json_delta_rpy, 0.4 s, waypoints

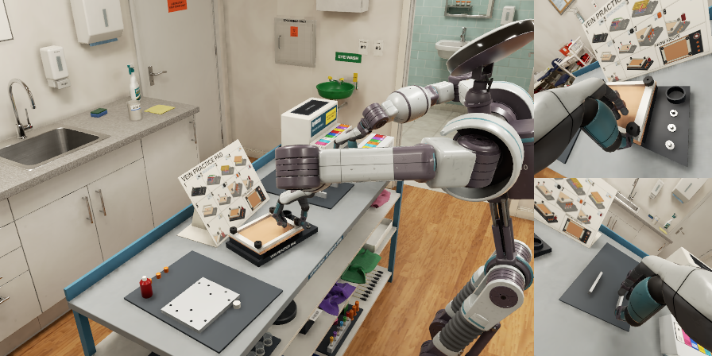R 598 -280 165, 0 1 -100, 100 -5 0, 24, tips 21 35 153, 30 80 155, 6 80 154. L 620 157 91, 0 0 -100, -89 -47 0, 41, tips 20 -24 154, 34 -86 154, 9 -86 154. Base. Camera -115 1495 1023, 48 -76 -44, -85 -52 -3

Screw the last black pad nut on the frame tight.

{"right": {"position": {"x": 0.5, "y": 0.3, "z": -0.6}, "rotation": {"roll": 0.0, "pitch": 0.1, "yaw": 0.0}, "grip": 0.21, "thumb": {"thumb_x": 0.1, "thumb_y": -0.7, "thumb_z": 0.1}, "index": {"index_x": 0.0, "index_y": 0.1, "index_z": 0.0}, "middle": {"middle_x": 0.0, "middle_y": -0.6, "middle_z": 0.0}}, "left": {"position": {"x": 31.1, "y": -6.5, "z": -0.3}, "rotation": {"roll": 0.2, "pitch": -0.1, "yaw": 2.2}, "grip": 0.27, "thumb": {"thumb_x": 2.1, "thumb_y": -9.5, "thumb_z": -1.0}, "index": {"index_x": 0.0, "index_y": -0.1, "index_z": 0.0}, "middle": {"middle_x": 0.0, "middle_y": 0.1, "middle_z": 0.0}}, "base": {"forward": 0.0, "left": 0.1, "turn_left": 0.0}}
